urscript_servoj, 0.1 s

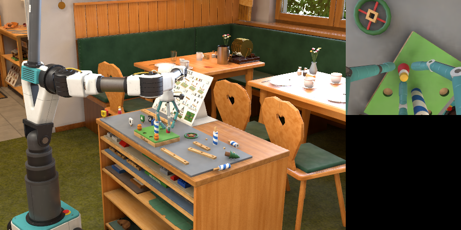R joints 104 65 -99 94 -90 87 39, 548 -355 828, 0 -4 -100, -98 18 -1, 33, tips 0 -23 199, 20 11 199, -20 11 200. Torso joints 246. Base. Camera -986 -1862 1628, 68 66 -32, 69 -72 0
servoj([1.8160, 1.1390, -1.7362, 1.6478, -1.5743, 1.5196, 0.6845])
rq_move(207)
set_thumb([0.000, -0.023, 0.199])
set_index([0.020, 0.011, 0.199])
set_middle([-0.020, 0.011, 0.200])
set_torso([0.246])
set_base([0.000, 0.000, 0.0000])

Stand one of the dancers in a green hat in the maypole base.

servoj([1.8662, 1.1272, -1.7032, 1.6399, -1.5429, 1.5936, 0.7166])
set_base([0.000, 0.000, 0.0005])
